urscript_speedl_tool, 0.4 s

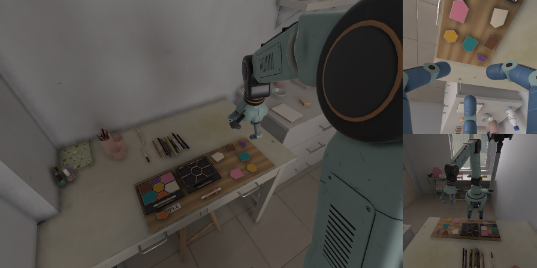R 164 448 506, 8 97 22, -29 -19 94, 50, tips 0 -36 142, 27 16 138, -27 16 138. Base. Camera 1447, 0 68 73, 100 0 0

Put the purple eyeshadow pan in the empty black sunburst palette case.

speedl(in_tool([-0.025, 0.000, 0.076, -0.29, 0.14, 0.58]), a=5)
rq_move(149)
set_thumb([0.000, -0.022, -0.003])
set_index([0.033, 0.019, 0.011])
set_middle([-0.033, 0.018, 0.011])
set_base([0.000, 0.000, 0.000])
